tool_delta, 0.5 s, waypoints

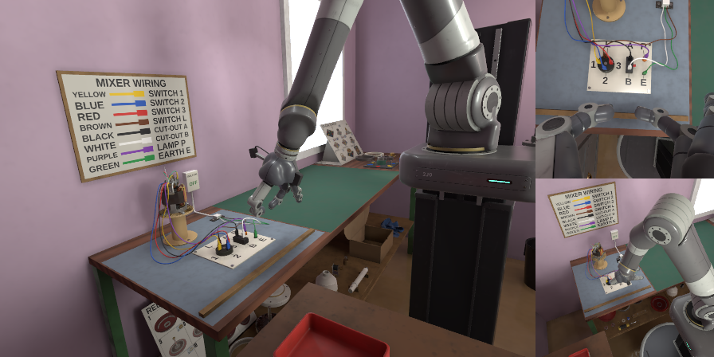R -24 288 780, -34 91 25, 60 0 80, 30, tips 0 -28 158, 30 125 157, 0 26 160, -30 125 157. Base. Camera 424, -2 25 97, 100 7 0

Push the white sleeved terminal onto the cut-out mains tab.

R498499497500500500499t500500500i500500500m500500500r500500499 B500500500
